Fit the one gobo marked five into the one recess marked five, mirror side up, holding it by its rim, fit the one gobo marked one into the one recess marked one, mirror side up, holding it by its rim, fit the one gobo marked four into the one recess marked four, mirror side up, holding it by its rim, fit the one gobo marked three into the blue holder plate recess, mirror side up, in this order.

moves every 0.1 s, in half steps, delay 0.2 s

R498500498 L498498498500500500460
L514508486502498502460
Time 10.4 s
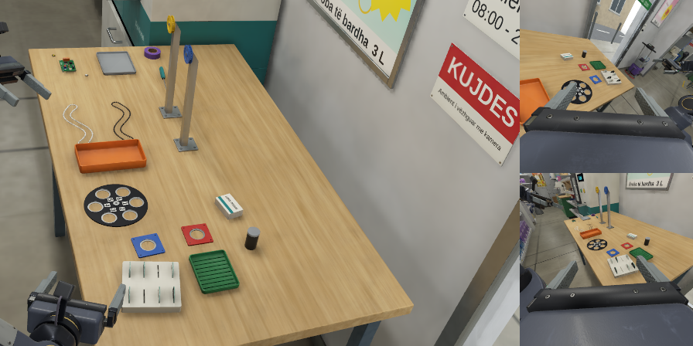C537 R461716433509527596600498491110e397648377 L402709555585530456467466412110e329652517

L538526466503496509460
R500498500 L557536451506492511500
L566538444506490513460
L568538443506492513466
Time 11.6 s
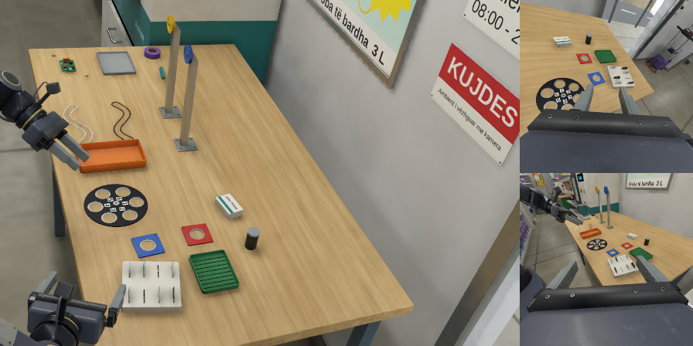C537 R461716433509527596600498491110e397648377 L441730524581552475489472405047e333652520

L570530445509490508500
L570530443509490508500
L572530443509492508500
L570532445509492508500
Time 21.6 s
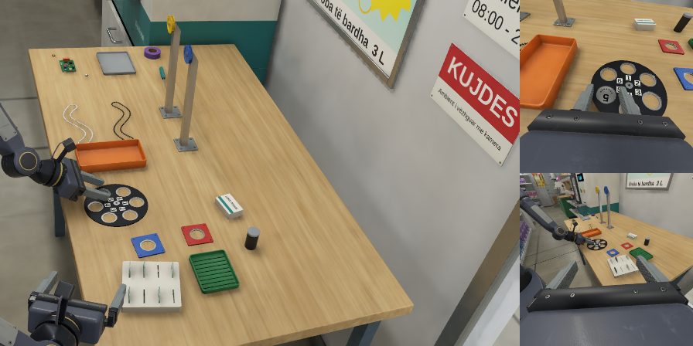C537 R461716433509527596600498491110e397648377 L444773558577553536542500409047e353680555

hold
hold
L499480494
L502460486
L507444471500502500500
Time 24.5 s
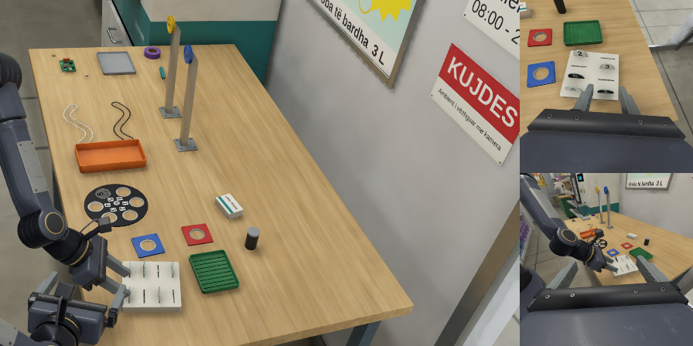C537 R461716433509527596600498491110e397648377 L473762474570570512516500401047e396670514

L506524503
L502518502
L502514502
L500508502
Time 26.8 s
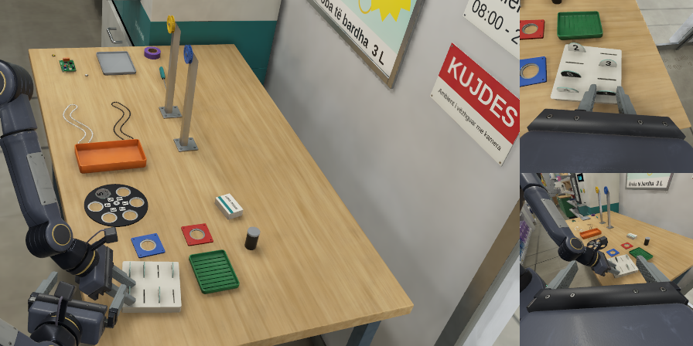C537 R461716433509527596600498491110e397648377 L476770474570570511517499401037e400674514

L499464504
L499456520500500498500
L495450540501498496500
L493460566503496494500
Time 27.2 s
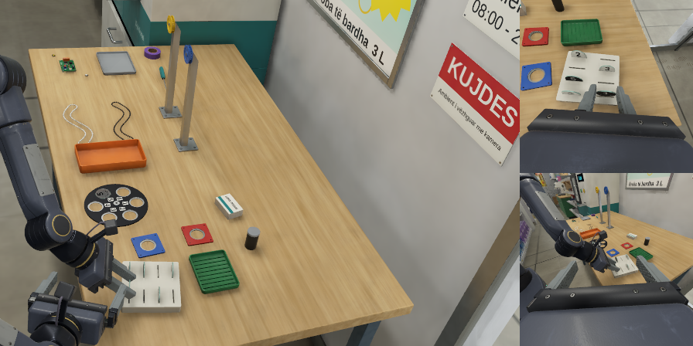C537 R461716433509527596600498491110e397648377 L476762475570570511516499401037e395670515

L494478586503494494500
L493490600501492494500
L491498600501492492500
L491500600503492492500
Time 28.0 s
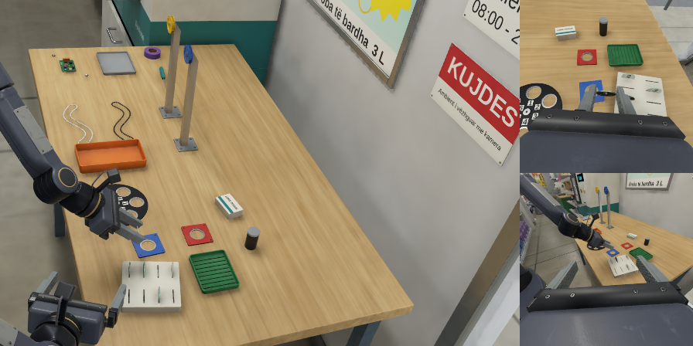C537 R461716433509527596600498491110e397648377 L474755515575562521526501404037e378667530

L493500600503492492500
L493502600503492492500
L494508596501492492500
L493526590501492492500
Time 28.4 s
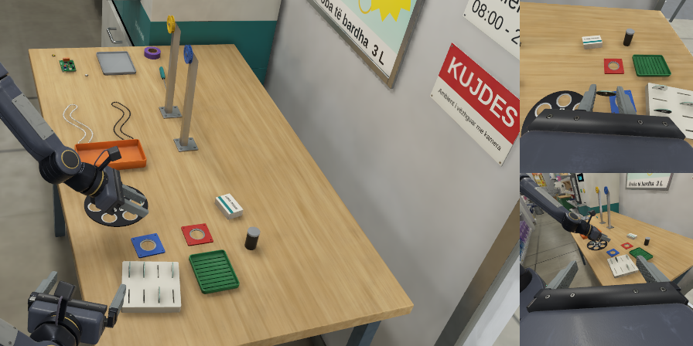C537 R461716433509527596600498491110e397648377 L473756534578558525531501405037e371670539

L494542584503494492500
L496546562503496494500
L495542540
L497524518
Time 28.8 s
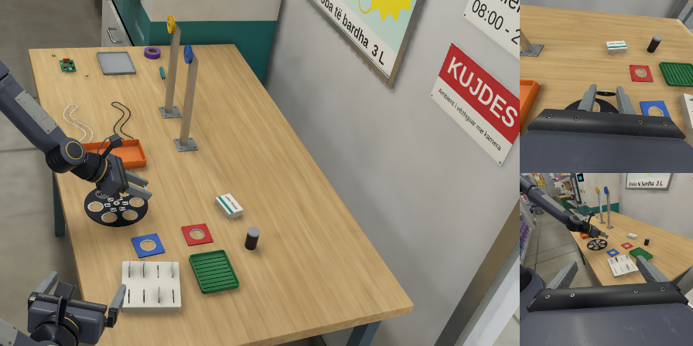C537 R461716433509527596600498491110e397648377 L472763553579553530535500406037e369680550

hold
hold
hold
hold
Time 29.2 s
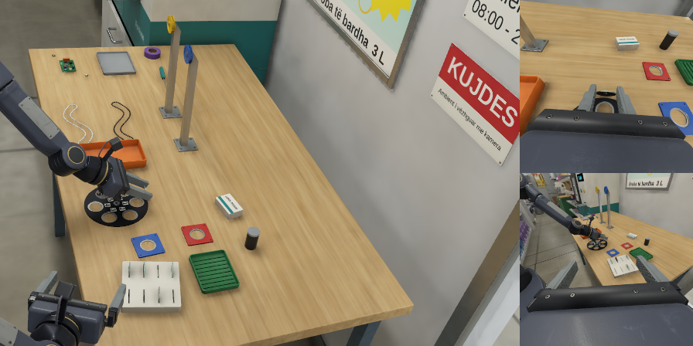C537 R461716433509527596600498491110e397648377 L472767557579553530536500407037e369683552

L498506500
L496512499
L494510499
L492506497
L491504494
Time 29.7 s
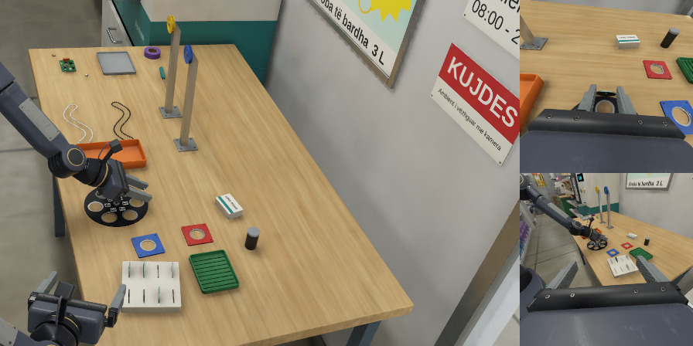C537 R461716433509527596600498491110e397648377 L471769557579553531536500407037e369684553

L491504494
L489506494
L489508494498500500496
L489510494498500500509
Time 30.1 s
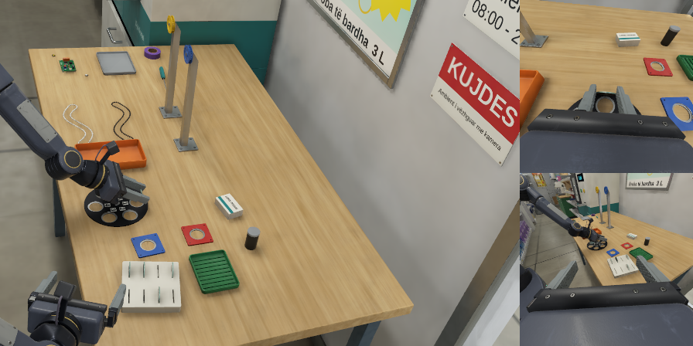C537 R461716433509527596600498491110e397648377 L469770556579552531536501407037e368685554

L489510494
L491508494
L490506496
L492502499
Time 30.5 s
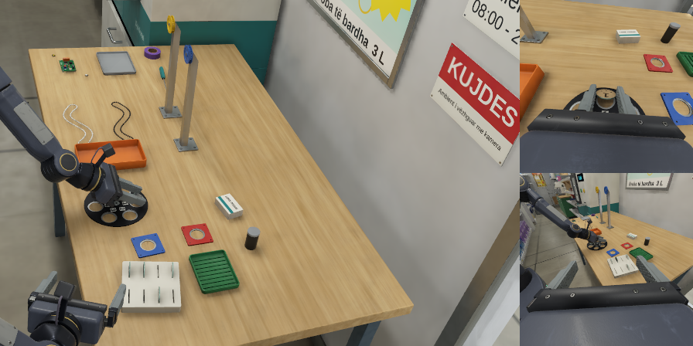C537 R461716433509527596600498491110e397648377 L467772555579553530536500407037e367687555

L492502499
L496502497
hold
hold
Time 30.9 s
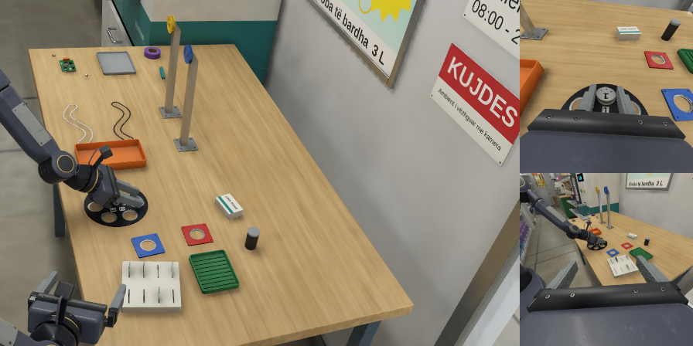C537 R461716433509527596600498491110e397648377 L466773555579553530536500407037e367687556

L498500500
hold
hold
L498498500500500500510
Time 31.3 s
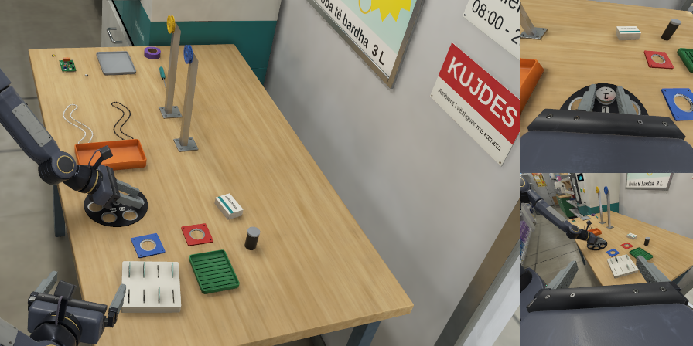C537 R461716433509527596600498491110e397648377 L466773555579553530536500407037e367687556

hold
hold
hold
hold
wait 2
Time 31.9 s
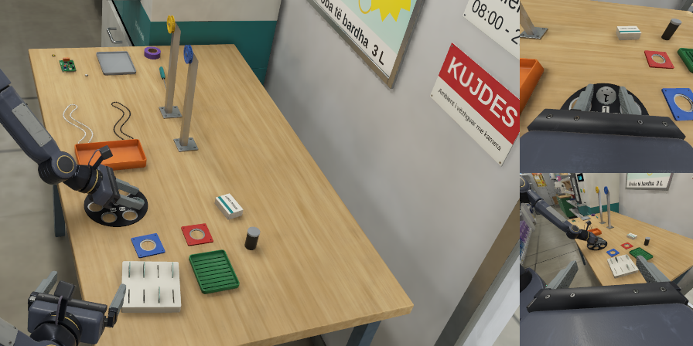C537 R461716433509527596600498491110e397648377 L466773555579553530536500407047e367687556

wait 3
L500498498
hold
L498498498
hold
hold
L499480496
L500460490
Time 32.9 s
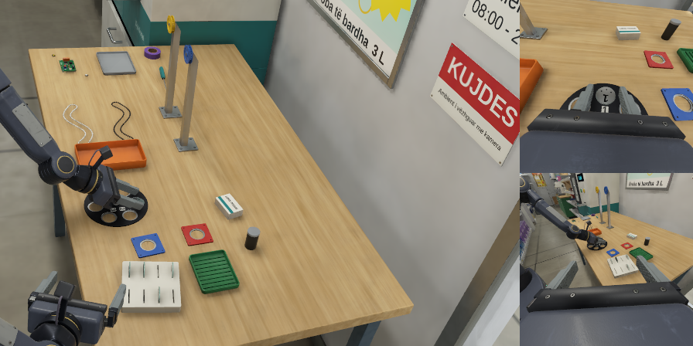C537 R461716433509527596600498491110e397648377 L466773555579553530536500407047e367687556

L500446476500502502500
L501442460500504502500
L502448438499506504500
L503462419499508504500
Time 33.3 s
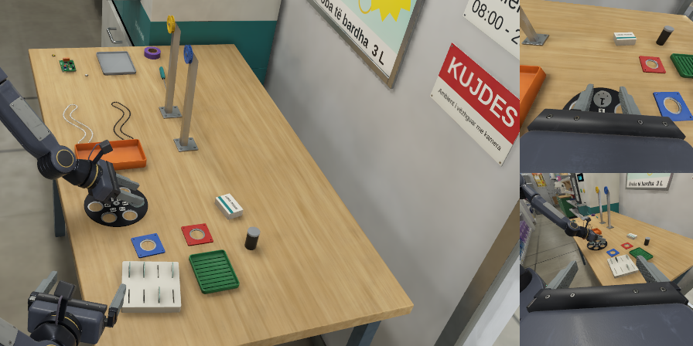C537 R461716433509527596600498491110e397648377 L467764551579553529535500406047e365678550

L503480409499510504500
L504492405499510504500
L504496405499508504500
L504498405499508504500
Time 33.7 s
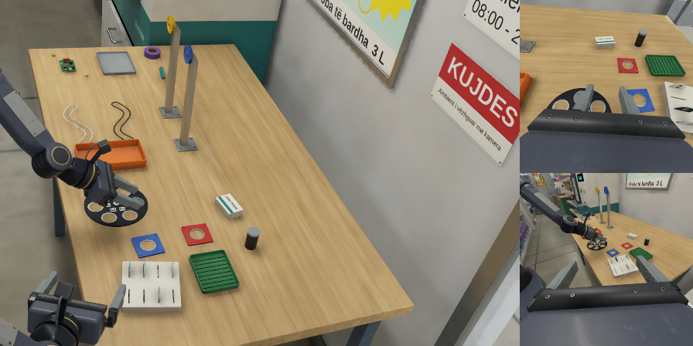C537 R461716433509527596600498491110e397648377 L467758534579556524529500404047e369671542

L504500403499510506500
L504502405499510506500
L504506405497510504500
L503510407497508504500
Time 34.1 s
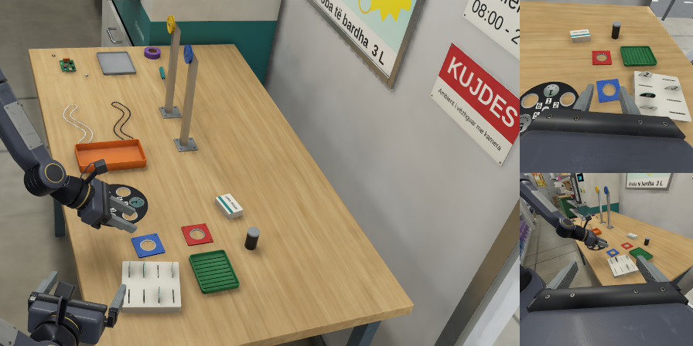C537 R461716433509527596600498491110e397648377 L469758513579559519523501403047e377670535

L503514421500506502500
L501516435500504502500
L498512461
hold
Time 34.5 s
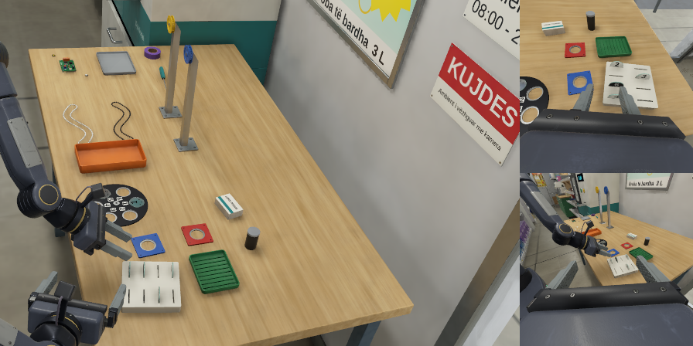C537 R461716433509527596600498491110e397648377 L470761493578561514517500401047e387672530

hold
hold
hold
hold
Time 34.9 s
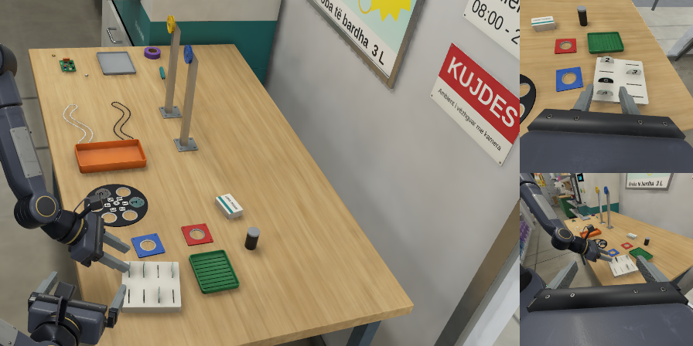C537 R461716433509527596600498491110e397648377 L470762491578561513517500401047e388673529

hold
L498500502
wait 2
L498498500
L500500500
L506510501
L512520504500502498500
L510524504
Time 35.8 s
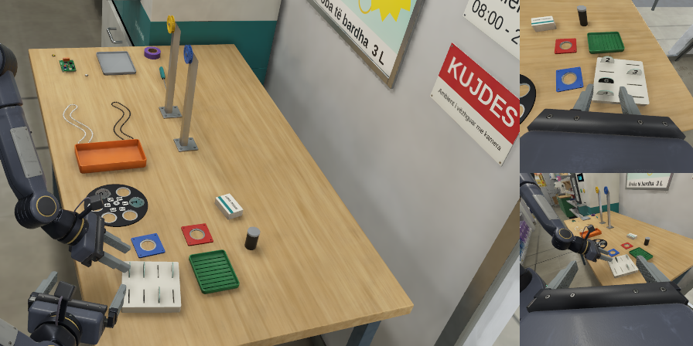C537 R461716433509527596600498491110e397648377 L470763492578561513517500401047e389674529

L506524501
L504518499
L502514500
L498508502
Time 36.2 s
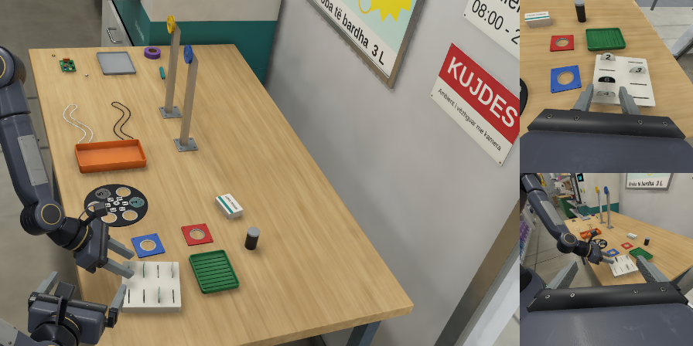C537 R461716433509527596600498491110e397648377 L473768492578561513516500401047e393678530

L498504502
hold
L498500500
hold
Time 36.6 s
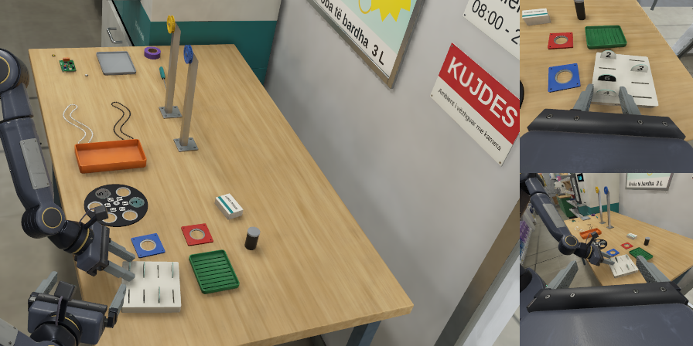C537 R461716433509527596600498491110e397648377 L473770492578561513516500401047e394680531

hold
L498498500500500500497
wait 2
L498498500500500500497
hold
L498498500500500500497
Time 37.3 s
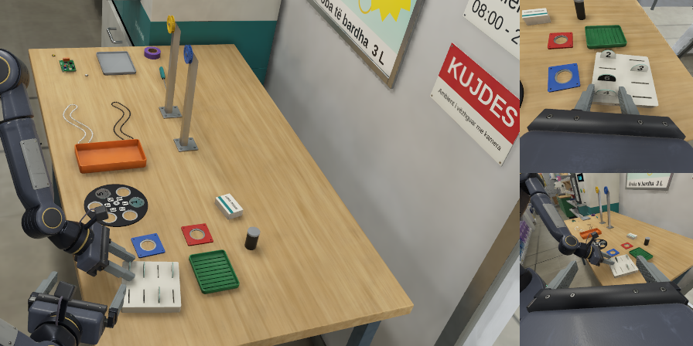C537 R461716433509527596600498491110e397648377 L473769492578561513516500401041e394679531

hold
L498500502500500498497
hold
L496498499500500500500
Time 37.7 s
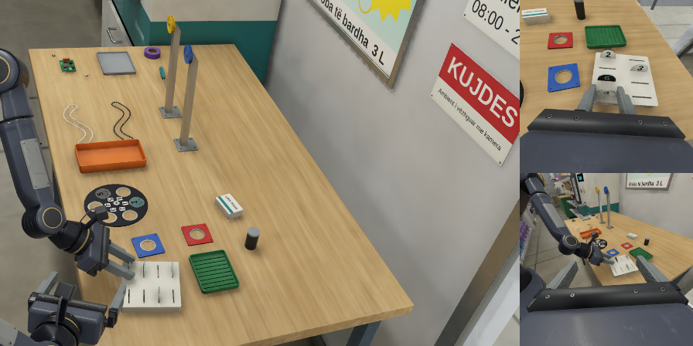C537 R461716433509527596600498491110e397648377 L473769492579560513516500401037e394680531

hold
L498500500
hold
hold
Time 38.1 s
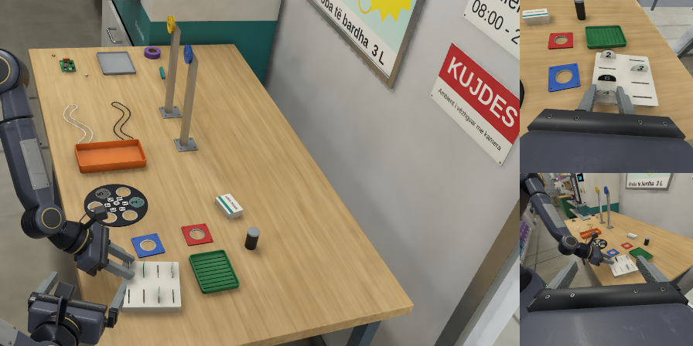C537 R461716433509527596600498491110e397648377 L473769492579560513516500401037e394680531

L498486500
L498472500
L498464500
L495460503
L485452518500498502500
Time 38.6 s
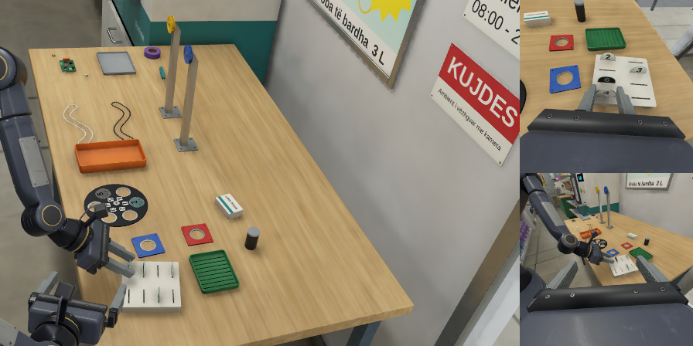C537 R461716433509527596600498491110e397648377 L473765492579561513516500401037e391676530

L474450536499496504500
L458462558497492508500
L445482576496490510500
L441494583498490512500
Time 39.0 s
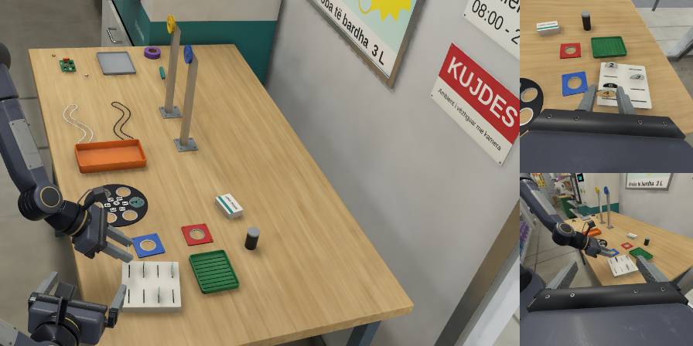C537 R461716433509527596600498491110e397648377 L469756497577562514518500402037e379667530

L439500585498490512500
L439502583496490510500
L439502585496488512500
L439504583498488512500
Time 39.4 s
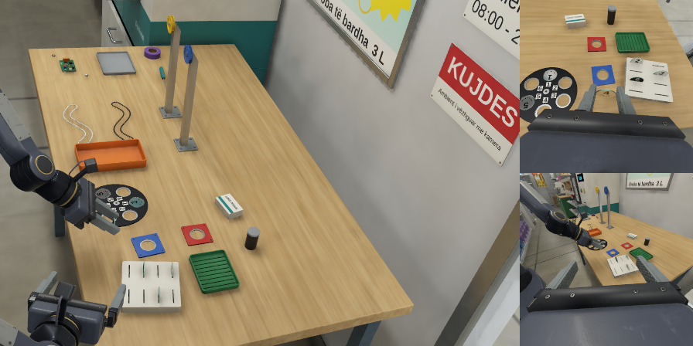C537 R461716433509527596600498491110e397648377 L455755518570569519526499404037e363661532

L439510583498490512500
L444526578496490512500
L452540567496490510500
L463548551499494506500
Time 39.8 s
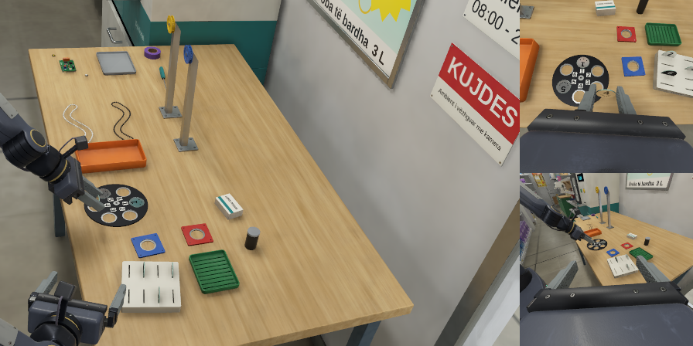C537 R461716433509527596600498491110e397648377 L444757534563575522533500406037e352658530

L477548531499496504500
L487530514500498502500
hold
hold
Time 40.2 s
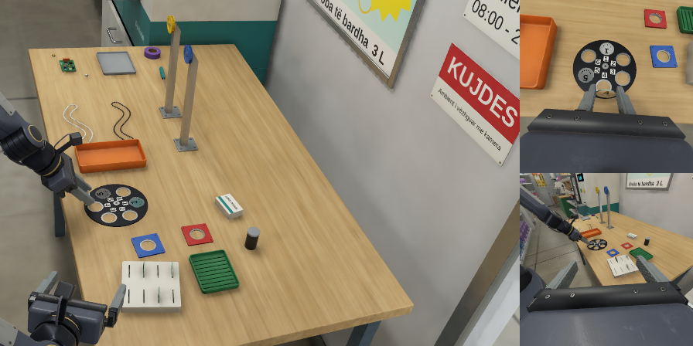C537 R461716433509527596600498491110e397648377 L437768543558578523537500407037e353662536

hold
hold
hold
L500504500
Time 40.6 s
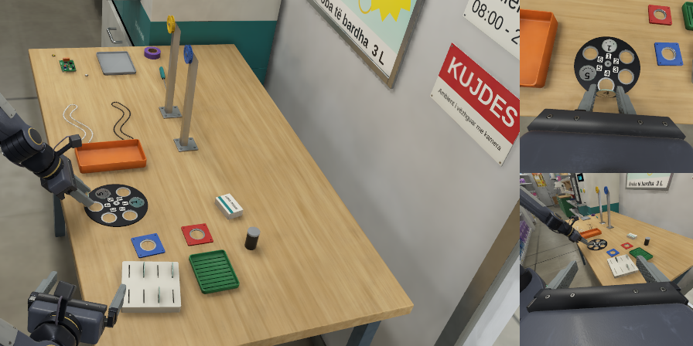C537 R461716433509527596600498491110e397648377 L437768543558578523537500407037e353662536

L500510500
L502512500
L504508503
L506504503
L506504503
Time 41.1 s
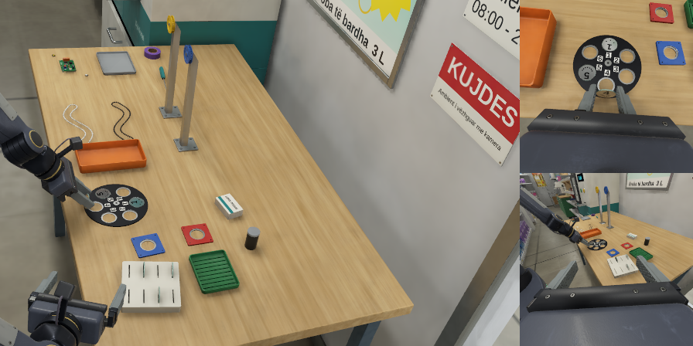C537 R461716433509527596600498491110e397648377 L438770544558578523537500407037e355664539

L508506503
L508508503
L508508503500500500496
L506508503502500500509
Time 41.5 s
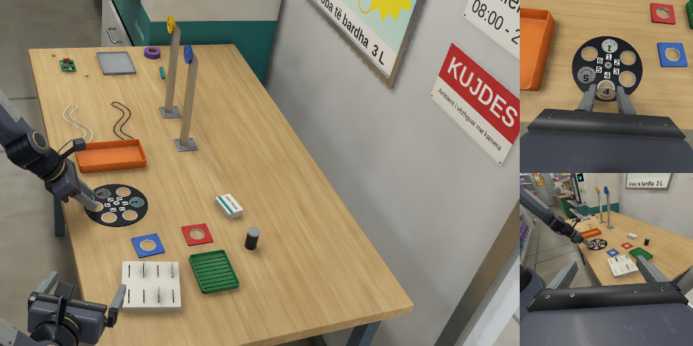C537 R461716433509527596600498491110e397648377 L440771544558578523537500407037e356665540

L508506503
L508502503
L506502501
L502502500
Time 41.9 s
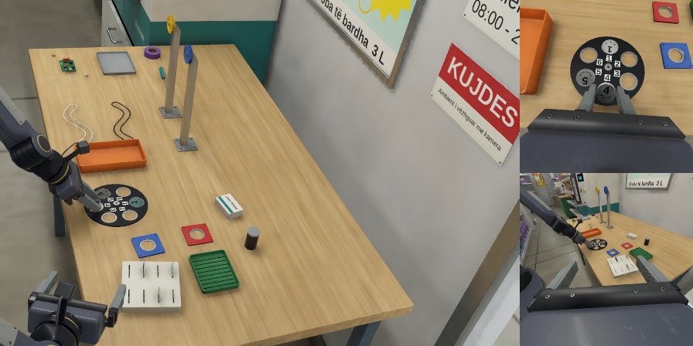C537 R461716433509527596600498491110e397648377 L441773545558578524537501407037e359667541

L500502500
hold
hold
hold
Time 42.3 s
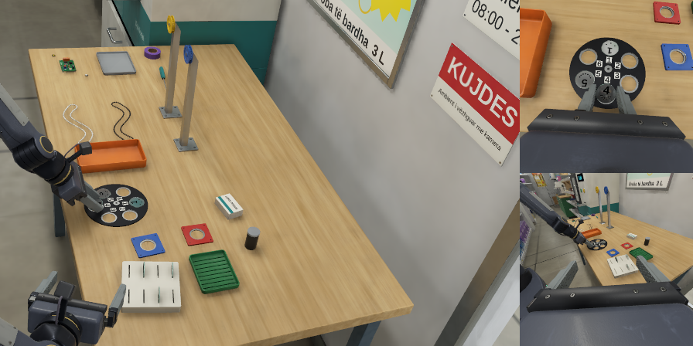C537 R461716433509527596600498491110e397648377 L442774546558578524537501407037e359668542

hold
hold
L498500498
hold
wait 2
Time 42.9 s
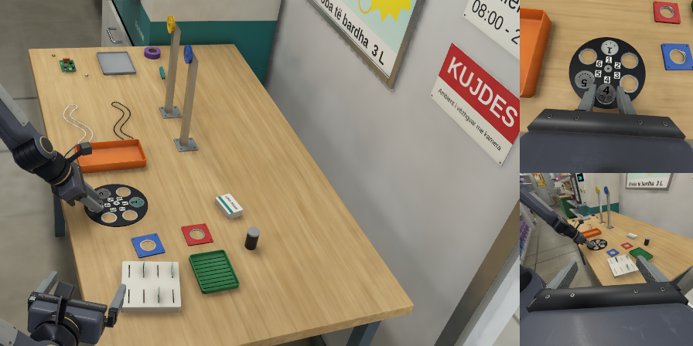C537 R461716433509527596600498491110e397648377 L442774545558578524537501407037e359668542

L498498498500500500510
hold
hold
hold
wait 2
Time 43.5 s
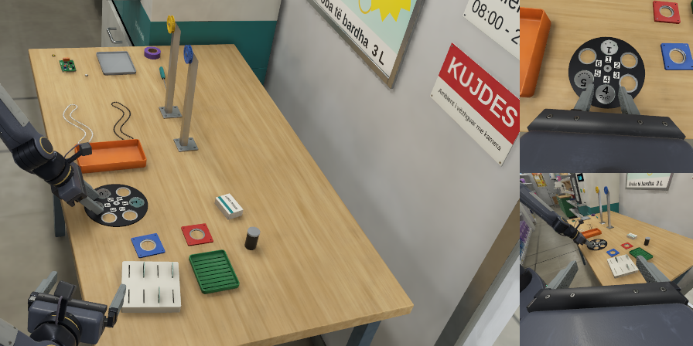C537 R461716433509527596600498491110e397648377 L442774545558578524537501407047e359668542

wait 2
L501482496
L504462490
L512446480500500498500
L522442467501502496500
L533450449501506494500
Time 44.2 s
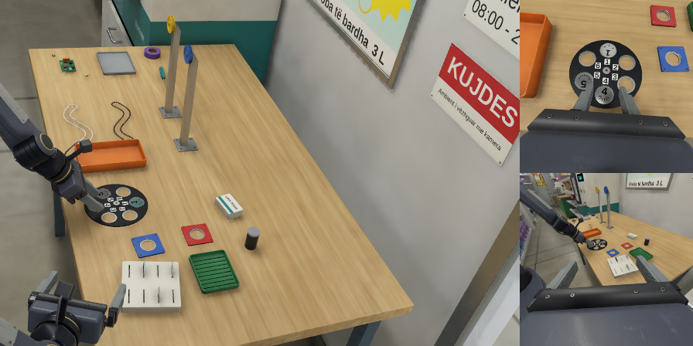C537 R461716433509527596600498491110e397648377 L443768544558578524537501407047e358662536

L542460434501506492500
L547476425501508492500
L549490423501508492500
L552496421503508492500
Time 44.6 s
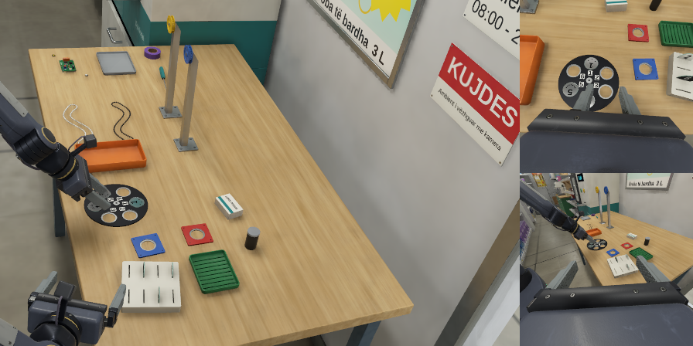C537 R461716433509527596600498491110e397648377 L451759532563575522534500406047e361660531

L549498423503508492500
L550498421502508490500
L550498419502508490500
L552496421502508490500
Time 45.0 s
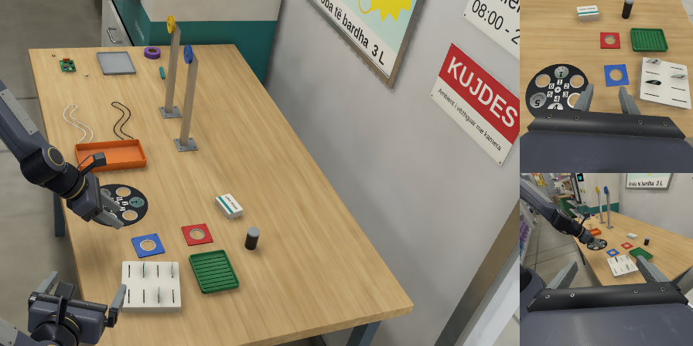C537 R461716433509527596600498491110e397648377 L464758513569570519527500404047e373664530

L549496423501508492500
L550500421501508492500
L550502421503508492500
L549504423504508490500
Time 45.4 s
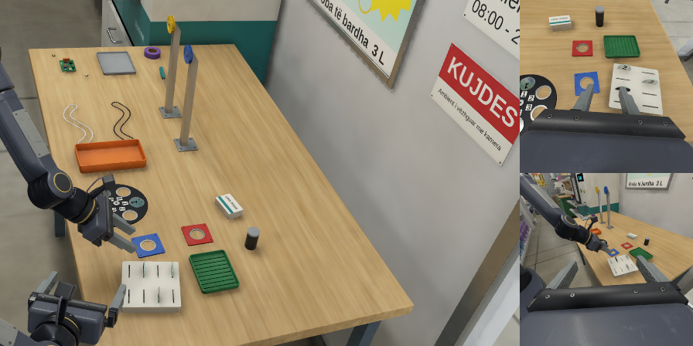C537 R461716433509527596600498491110e397648377 L474758498573566516522499403047e386669525

L547508425501506492500
L542514434501504494500
L536516445501504496500
L519510471
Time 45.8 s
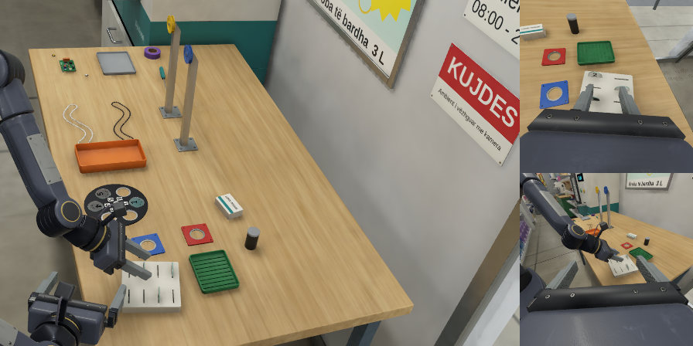C537 R461716433509527596600498491110e397648377 L485760482577562514518500402047e399675517

L504502490
hold
hold
hold
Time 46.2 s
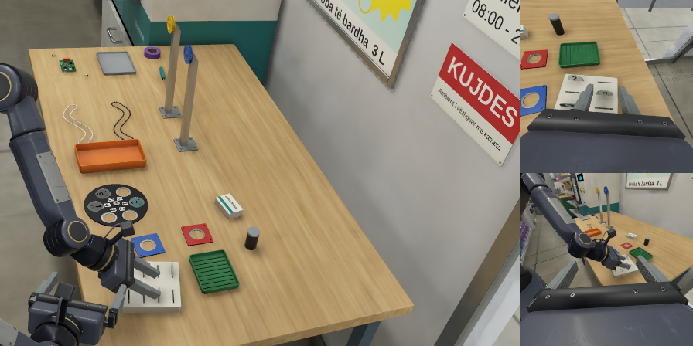C537 R461716433509527596600498491110e397648377 L488762476578561513516500401047e402677515

hold
L497498504
hold
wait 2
L504508503
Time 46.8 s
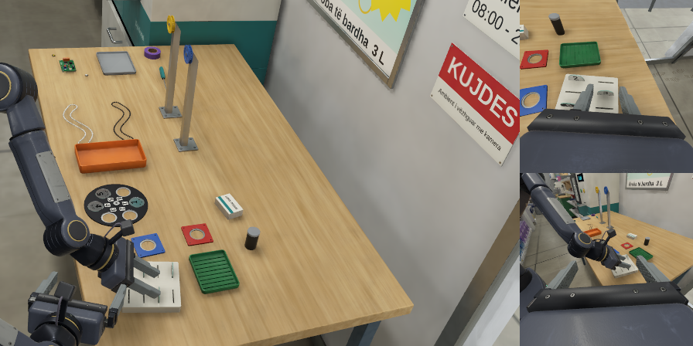C537 R461716433509527596600498491110e397648377 L488762476578561513516500401047e402677515

L512520504
L512526502
L506524501498500498500
L502518500
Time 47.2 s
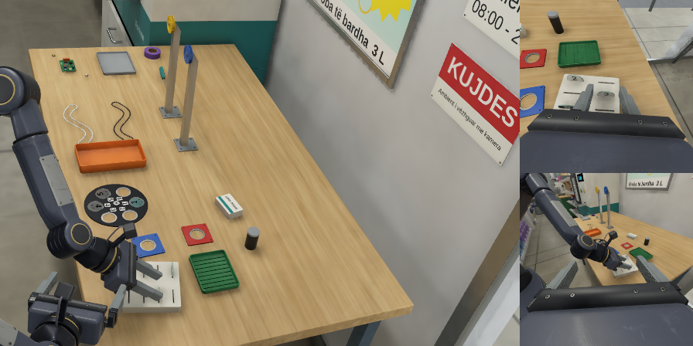C537 R462716433509527596600498491110e397648377 L491766477578561513516500401047e405680515

L500514502
L500508502
L498504502
hold
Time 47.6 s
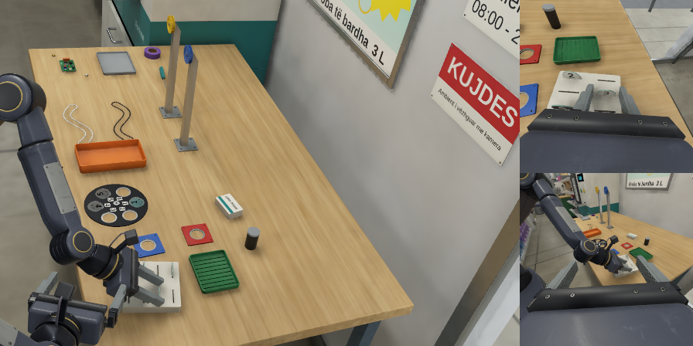C537 R461716433509527596600498491110e397648377 L491769477579560513516500401047e407683516

hold
L498498500
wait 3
L498498502500500500497
hold
hold
L498498500500500500496
hold
